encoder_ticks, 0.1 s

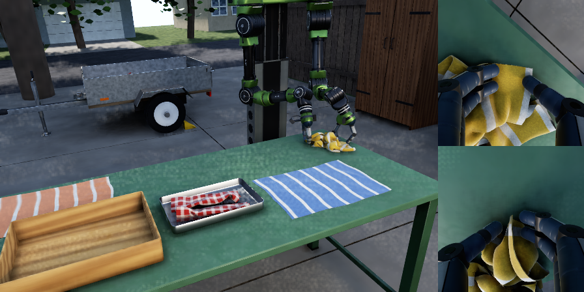R joints -24 -7 111 -24 -76 -127, 451 -87 25, 0 14 -99, -89 45 6, 21, tips 0 -19 146, 12 19 147, -12 19 147. L joints -25 7 94 -33 -80 -122, 525 75 18, -2 -1 -100, 84 55 -2, 29, tips 0 23 145, 12 -23 147, -12 -23 146. Torso joints 638. Base. Camera 1743 -1084 673, -86 33 -39, 38 92 -5
1778,1972,3311,1771,1185,604,21,0,-19,146,12,19,147,-12,19,147,1763,2132,3116,1677,1138,657,29,0,23,145,12,-23,147,-12,-23,146,638,0,0,2048

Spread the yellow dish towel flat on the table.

1778,1972,3311,1771,1184,603,19,0,-19,146,12,18,147,-12,19,147,1765,2132,3111,1682,1141,657,9,0,11,141,12,-12,144,-12,-12,143,637,0,0,2048
